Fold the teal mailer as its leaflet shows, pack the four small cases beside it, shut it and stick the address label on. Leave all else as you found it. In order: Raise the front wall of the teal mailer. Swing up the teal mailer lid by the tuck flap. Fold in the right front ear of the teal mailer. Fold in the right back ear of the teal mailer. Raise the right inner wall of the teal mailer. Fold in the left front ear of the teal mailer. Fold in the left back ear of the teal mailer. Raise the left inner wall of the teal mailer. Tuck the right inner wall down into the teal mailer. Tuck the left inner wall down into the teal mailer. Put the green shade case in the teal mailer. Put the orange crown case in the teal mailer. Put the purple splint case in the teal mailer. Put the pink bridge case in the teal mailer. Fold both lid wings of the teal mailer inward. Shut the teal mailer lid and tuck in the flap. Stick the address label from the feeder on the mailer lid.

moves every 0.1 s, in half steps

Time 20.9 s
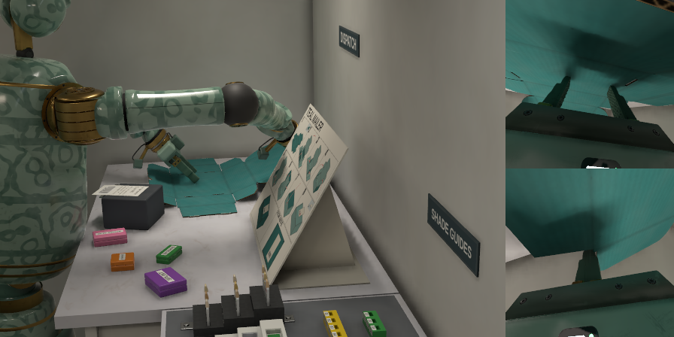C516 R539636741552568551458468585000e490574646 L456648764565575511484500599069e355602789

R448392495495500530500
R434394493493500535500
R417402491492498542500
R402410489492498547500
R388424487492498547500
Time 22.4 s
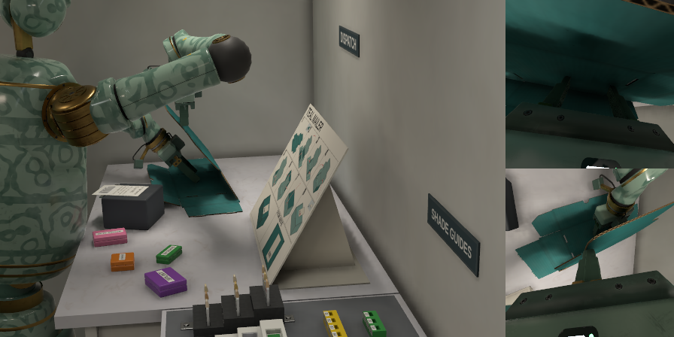C516 R451605728494591542486458589000e487551640 L457648765566575511483500598069e355602789

R483512493
R506498472
R507502452497500499500
R468528455487500491500e493482508
R425554471474500484500e476468582 L496524496499504507500
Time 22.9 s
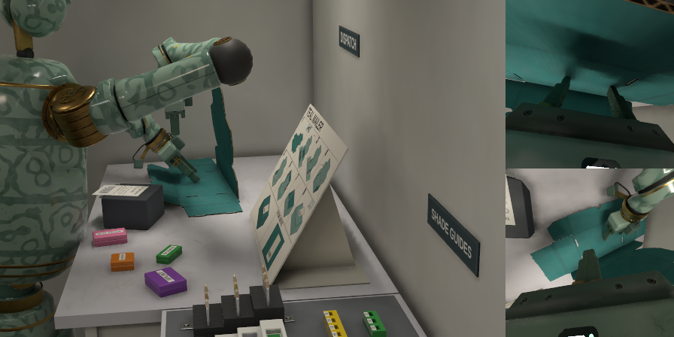C516 R446609719496592538485462591000e487551638 L457648765565575511483500598069e355602789

R409570488468502481500e460470628 L496524497497504517500e521486498
R419574499469504480500e444480643 L496528497495502530500
R437578514476504479500 L497530499492502551500
R455580530479504477500 L498534501490502568500
R464580539481504476500 L498536501489502575500
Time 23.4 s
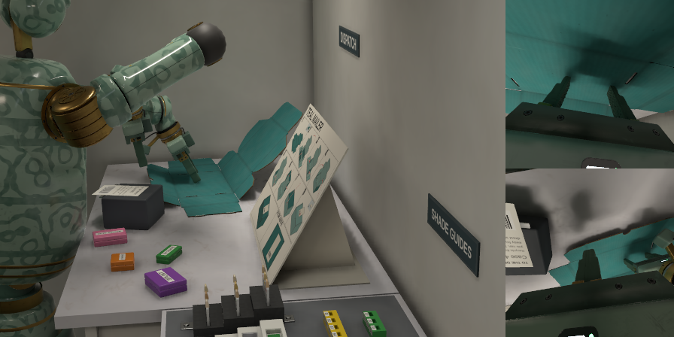C516 R426630721517598513483490598000e472548675 L457649764538593506484501599069e369592786

R467574537483502480500 L498534501491502570500
R479546524491502487500 L500530500495500543500
L500528500
R501500502
L500526500502500499500
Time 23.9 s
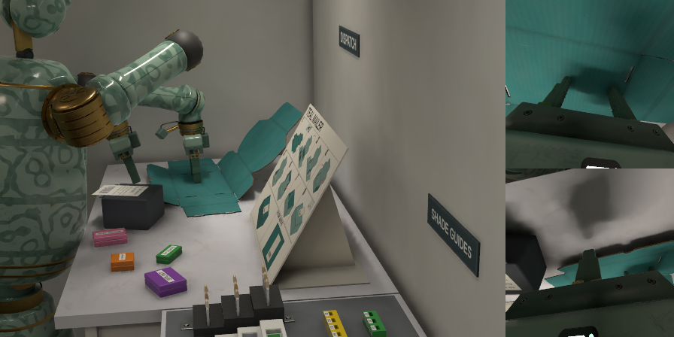C516 R421640726528596505484500599000e460552689 L457650764505600500484501599069e383587777

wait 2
R504502503
hold
R504502503498500501500
hold
R503500501
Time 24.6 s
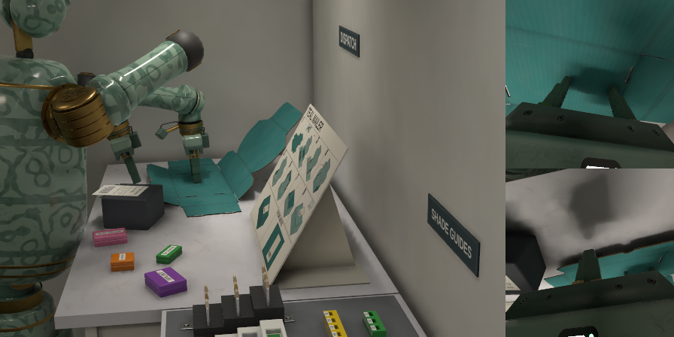C516 R422640726528596504484500599000e460552689 L457650764505600500484501599069e383587777

hold
R507508501500498500500
R516524501501496497500
R521536501500494496500
R520538499500494496500
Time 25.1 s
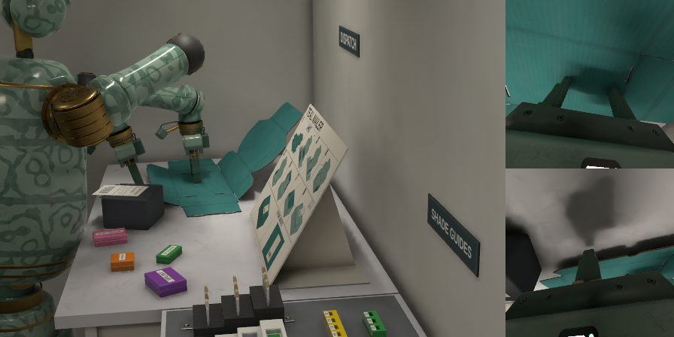C516 R425646725530595505481500598000e461554690 L457650764505600500484501599069e383587777

R523526502501496497500
R532508506
R539488510 L500526500
R540472509499500503500
R554466513503500510500
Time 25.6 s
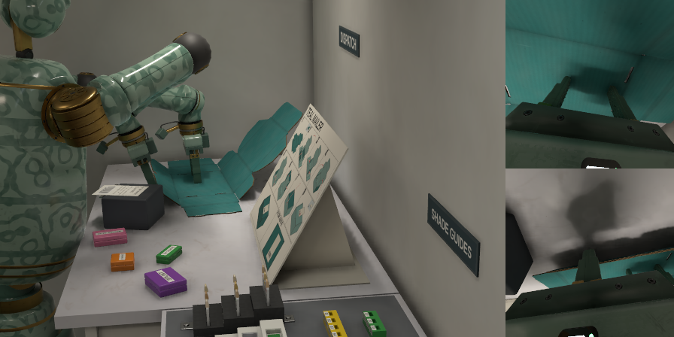C516 R432645726529595506480500598000e465554686 L457650764506600500484501599069e383587777

R574468518507498523500
R591484521514496524500
R599504522527494513500
R578510517528494502500
R538508508
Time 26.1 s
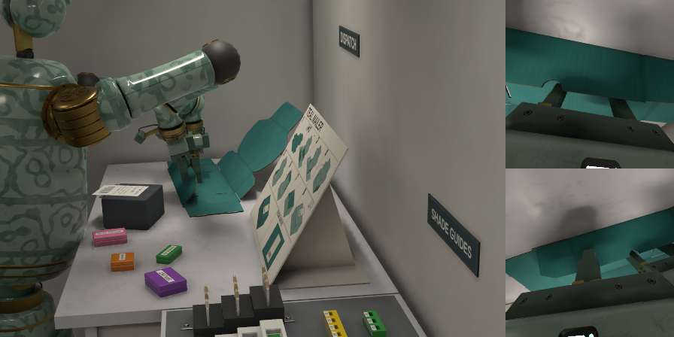C516 R453642731515596524476480595000e481556665 L457650764506600500483501599069e383587777

R498496492502500504500
R466478468496500513500
R448480441492500520500
R442494431492502520500
R452516432491502518500
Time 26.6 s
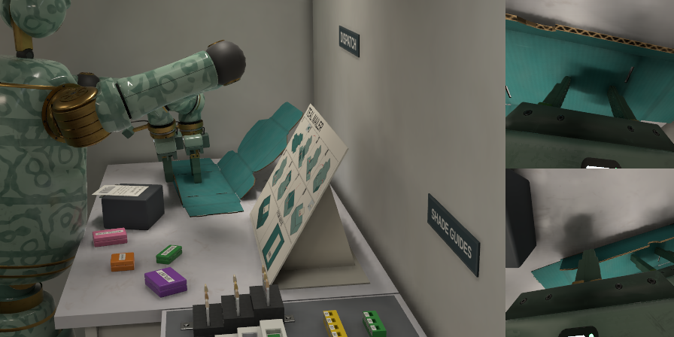C516 R442639718502598520479481596000e484556658 L457650764506600500483501599069e383587777

R470540437492500515500
R484542454
R495522480497500504500
hold
hold
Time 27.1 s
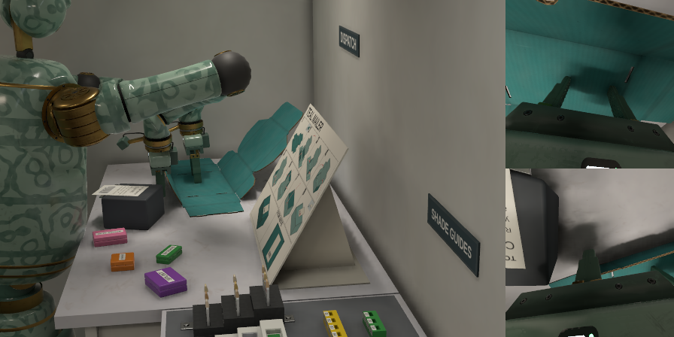C516 R438645710497598517480482596000e487561654 L457650764506600500483501599069e383587777

R536500504500498500500
R567500509
R576500517
R571502529498498501500
R553502547
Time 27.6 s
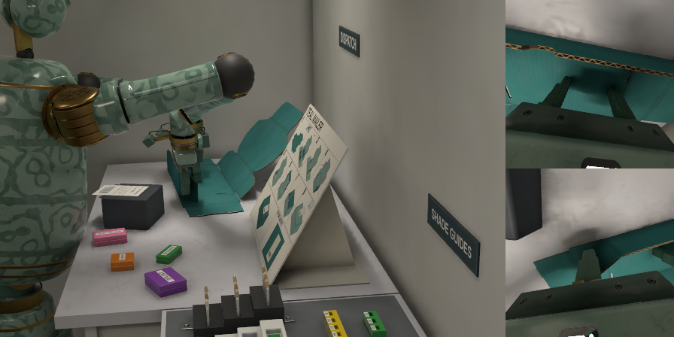C516 R455645714496599516479483596000e489561647 L457650764506600501483500599069e383587777

R532500562
R505500572
R483502569
R468502557
R462500540
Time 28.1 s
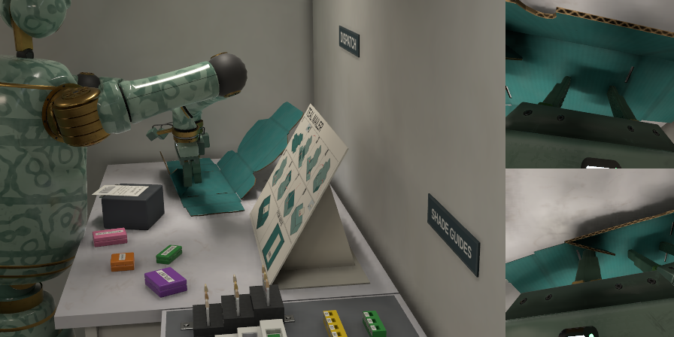C516 R452645731496599516478483596000e485562661 L457650764506600500483501599069e383587777

R475500522
R501502506
R550500501504500500500
R593498498507500501500
R598498477508500498500
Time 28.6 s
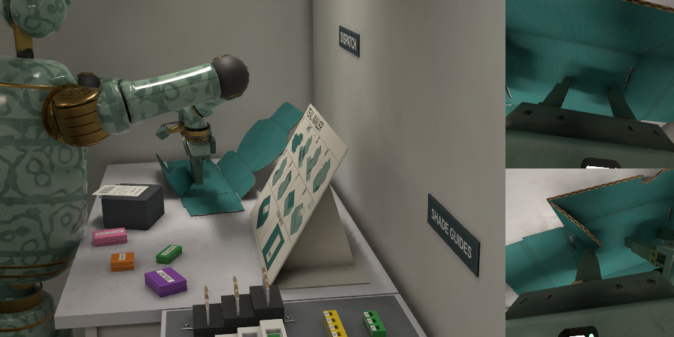C516 R463644732496598520479480596000e486563659 L457650764506600500483501599069e383587777

R587500451507500492500
R573502427507500487500
R566506413507500483500
R571506415511500477500
R582508432511500474500
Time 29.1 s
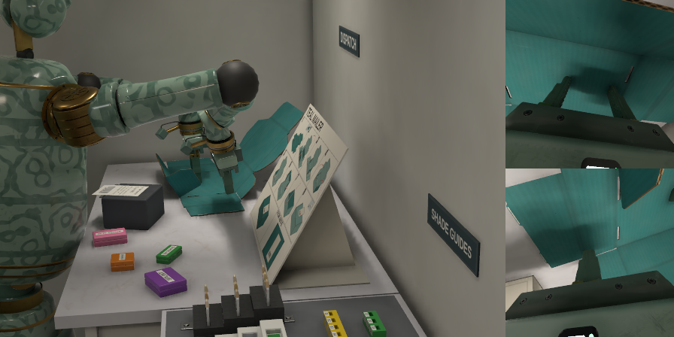C516 R483645710512595529474475593000e491563633 L457650764506600500483501599069e383587777

R591512476506500481500e502520456
R591516516502500490500
R558512522
R519504511
hold
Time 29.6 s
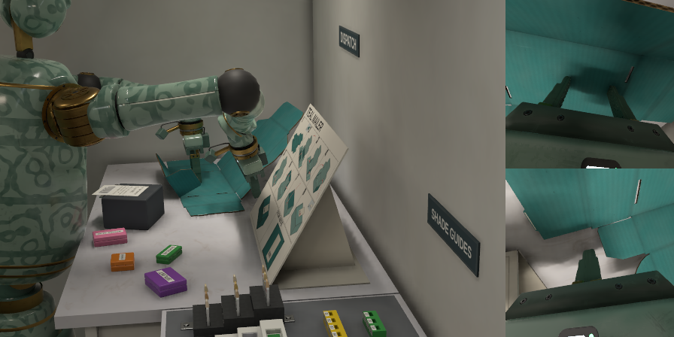C516 R498647711518593531472475593000e491566628 L457650764506600500483501599069e383587777

hold
R502502504
hold
R500500504493502499500
R501500511479506495500
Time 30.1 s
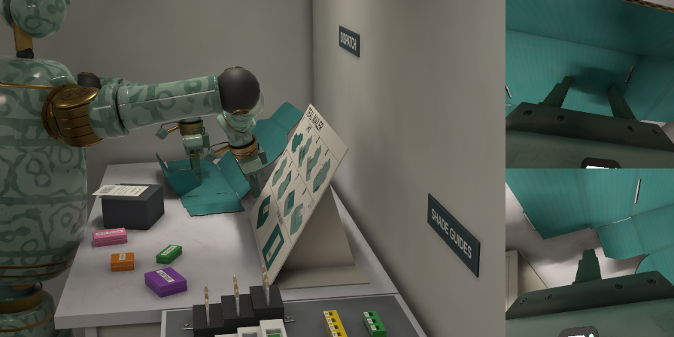C516 R498647711520594527473479594000e491566630 L457650764506600500483501599069e383587777

R499498516479506495500
R495498521
R487490518497500499500
R477480512
R465468515
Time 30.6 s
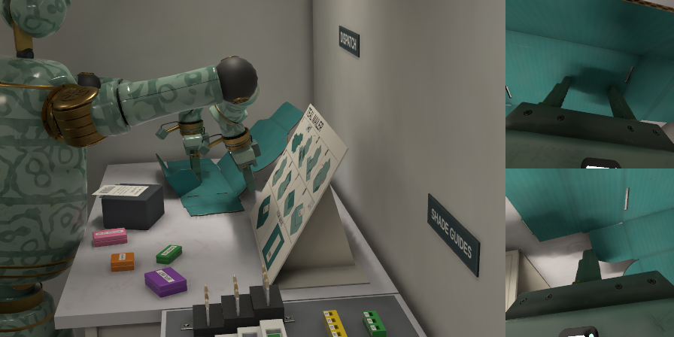C516 R495645714522596519475487596000e490562639 L457650764506600500483501599069e383587777

R455462530
R450470557498500501500
R450492591493502504500
R466514600488502506500
R489532584485502510500
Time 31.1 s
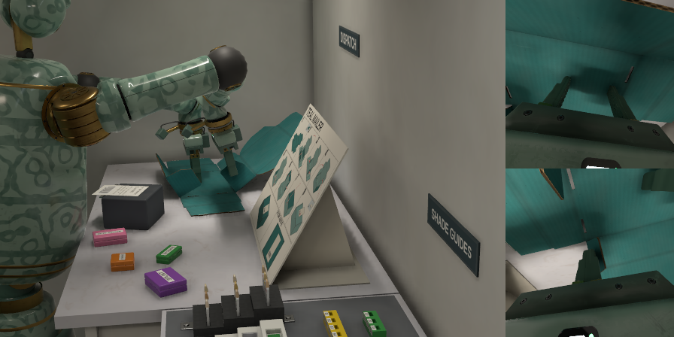C516 R484639731521597513476492597000e485559658 L457650764506600500483501599069e383587777

R502532557491502509500
R504516525497500504500
R489482505502500504500
R460444500507498505500
R447422484505498511500
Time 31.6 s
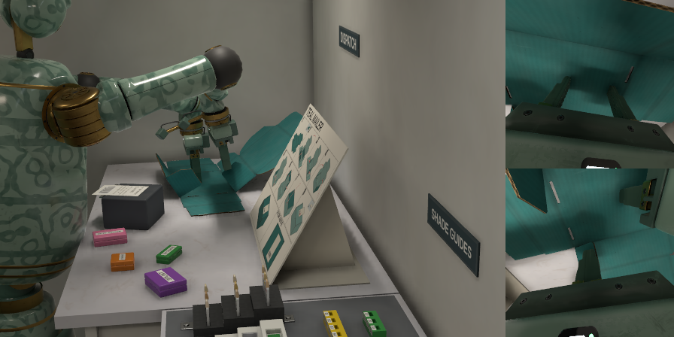C516 R478635738514598511477492597000e482559665 L457650764506600500483501599069e383587777

R456424453500500518500
R473450424496500522500
R490484402494500519500
R504512393495500512500
R508532393496500506500
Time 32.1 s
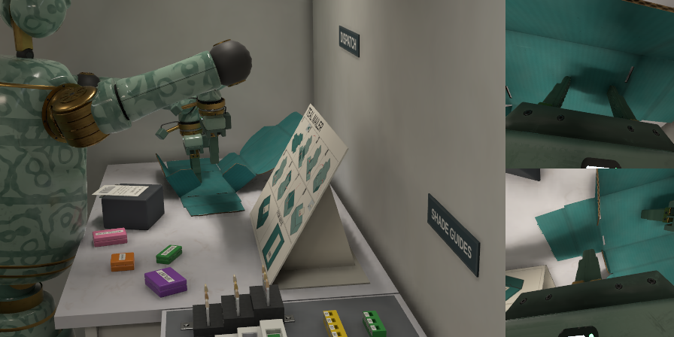C516 R473628714500600509478491597000e488554644 L457650764506600500483501599069e383587777

R509548399497500504500
R512562404497500504500
R510552427
R505524466
R502506495
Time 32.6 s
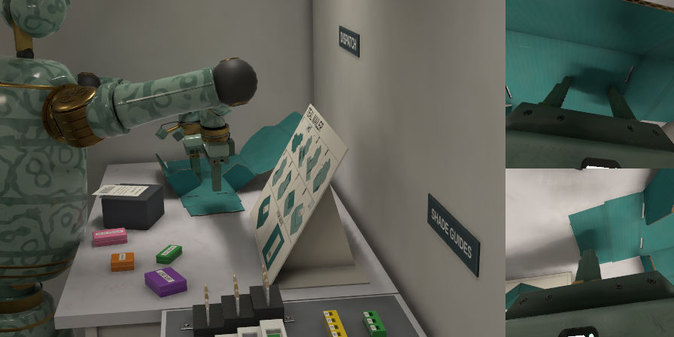C516 R474638696498600508478491597000e490560624 L457650764506600500483501599069e383587777

hold
hold
R503524501500500500540
R504546503500500500540
R502550504500500500540
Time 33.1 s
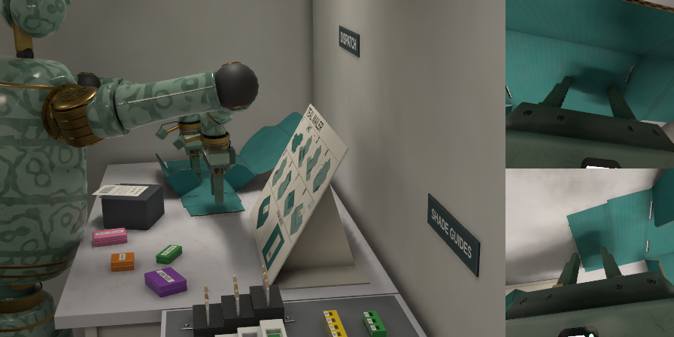C516 R474645696498600508478492597049e491563626 L457650764506600500483501599069e383587777

R502544504500500500531
R501534502
R501524502
R501514502
hold
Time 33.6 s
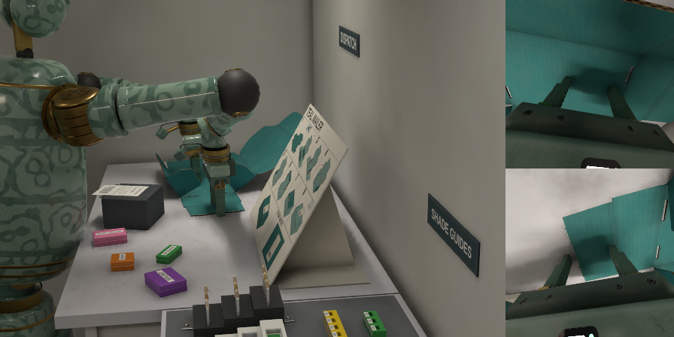C516 R474651696499600507478492597070e491567628 L457650764506600500483501599069e383587777

hold
R499506512
R497504520
R496504527
R496502527
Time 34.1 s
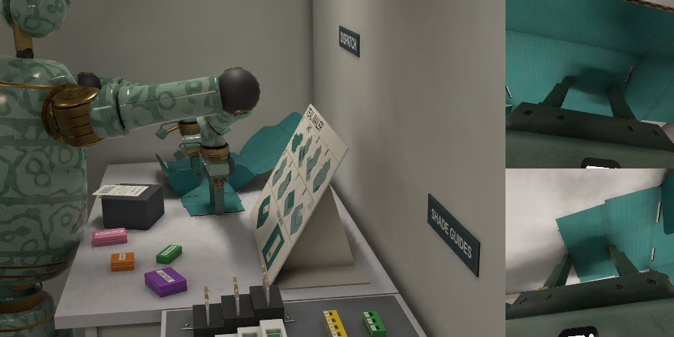C516 R474651699499600506478494597071e491566631 L457650764506600500483501599069e383587777

R497502520
hold
hold
R498492514
R500482513
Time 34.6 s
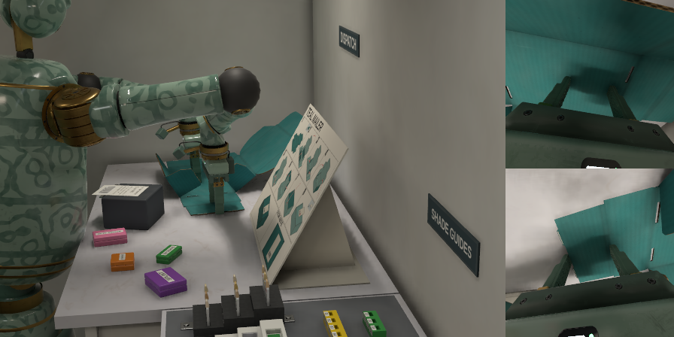C516 R473650699499600506478494597072e491566633 L457650764506600500483501599069e383587777

R499470516e497480495
R498462519
R496458527
R495462530
R501494506
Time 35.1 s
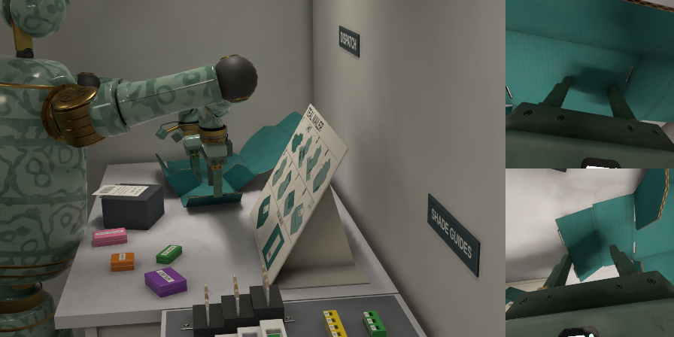C516 R473641702499600506478494597071e490560634 L457650764506600501483500599069e383587777

R508530476
R511546472
R506544486
R503530496
R500514504
